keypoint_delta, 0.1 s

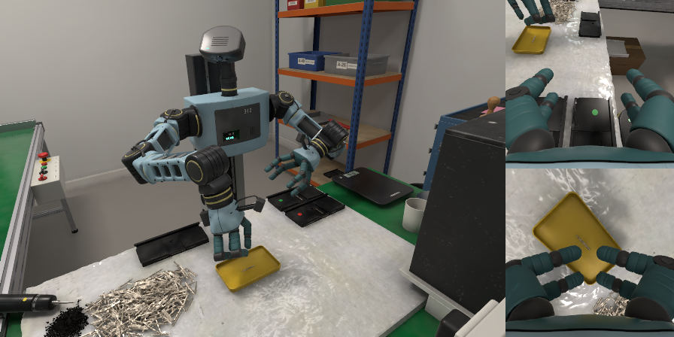R -43 452 497, 26 95 -18, -17 -13 -98, 15, tips 19 -16 108, 19 15 107, -19 15 107, -19 -15 107. L 70 403 762, -77 47 -43, -51 -5 86, 92, tips 19 54 131, 19 -54 131, -19 -54 131, -19 54 131. Camera 493, -2 43 90, 100 4 0

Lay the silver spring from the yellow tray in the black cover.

R512497482454509533481512525t500498501i500503502m500502502r500498502 L500500500t500500500i500500500m500500500r500500500
